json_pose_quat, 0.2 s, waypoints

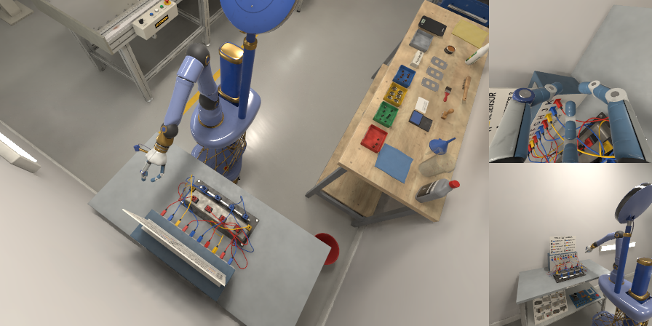R 584 41 290, 79 -2 -61, -61 1 -79, 30, tips 0 -23 147, 20 12 146, -20 12 147. Base. Camera 665 532 1315, -35 -15 -92, -54 84 7
{"arm": {"position": [0.584, 0.041, 0.290], "rotation": [0.310, -0.629, 0.639, -0.317], "gripper": 0.030, "thumb": [0.000, -0.023, 0.147], "index": [0.020, 0.012, 0.146], "middle": [-0.020, 0.012, 0.147]}, "base": [0.000, 0.000, 0.000]}

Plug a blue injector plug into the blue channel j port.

{"arm": {"position": [0.582, 0.030, 0.292], "rotation": [0.304, -0.629, 0.642, -0.316], "gripper": 0.031, "thumb": [0.000, -0.022, 0.146]}}
